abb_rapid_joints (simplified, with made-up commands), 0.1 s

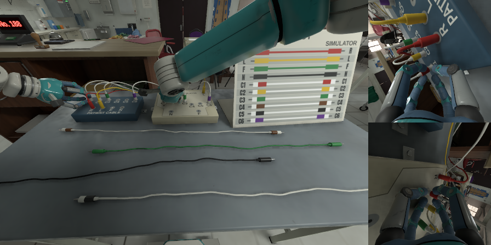R joints 79 6 -103 60 30 -51 143, 603 34 904, 76 10 -65, 56 -61 56, 18, tips 0 -14 122, 17 0 122, 0 17 122, -15 0 122. L joints 44 62 -67 73 118 -17 -12, 602 367 906, 65 -43 -63, -74 -17 -65, 18, tips 0 16 122, 17 0 123, 0 -16 122, -14 0 122. Torso joints 549. Base. Head -2 41. Camera 160 -3 1150, 75 -3 -66, -4 -100 0
T_ROB_R: MoveAbsJ [78.7,5.6,-103.0,59.6,30.2,-51.4,143.4], v10, fine, tool0;
T_ROB_R: g_MoveTo 17.6;
T_ROB_R: Set_thumb [0.0,-14.4,122.3];
T_ROB_R: Set_index [17.0,0.0,122.4];
T_ROB_R: Set_middle [0.0,16.6,122.3];
T_ROB_R: Set_ring [-14.5,0.0,122.2];
T_ROB_L: MoveAbsJ [44.5,61.6,-67.2,73.1,117.8,-16.5,-12.3], v10, fine, tool0;
T_ROB_L: g_MoveTo 18.5;
T_ROB_L: Set_thumb [0.0,15.7,122.5];
T_ROB_L: Set_index [17.0,0.0,123.0];
T_ROB_L: Set_middle [0.0,-16.2,122.4];
T_ROB_L: Set_ring [-14.1,0.0,122.3];
Set_torso [548.6];
Set_base [0.0,0.0,0.0];
Set_head [-2.4,41.4];

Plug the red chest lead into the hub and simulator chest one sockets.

T_ROB_R: MoveAbsJ [79.6,7.1,-102.4,63.1,30.3,-53.3,143.8], v150, fine, tool0;
T_ROB_R: g_MoveTo 28.4;
T_ROB_R: Set_thumb [0.0,-20.4,123.3];
T_ROB_R: Set_index [22.2,0.0,123.6];
T_ROB_R: Set_middle [0.0,21.8,123.4];
T_ROB_R: Set_ring [-18.9,0.0,123.2];
T_ROB_L: MoveAbsJ [44.9,63.8,-67.9,75.5,117.3,-16.2,-10.6], v100, fine, tool0;
T_ROB_L: g_MoveTo 28.3;
T_ROB_L: Set_thumb [0.0,19.6,123.5];
T_ROB_L: Set_index [20.0,0.0,123.0];
T_ROB_L: Set_middle [0.0,-22.1,123.5];
T_ROB_L: Set_ring [-18.7,0.0,123.1];
Set_head [-2.3,41.3];
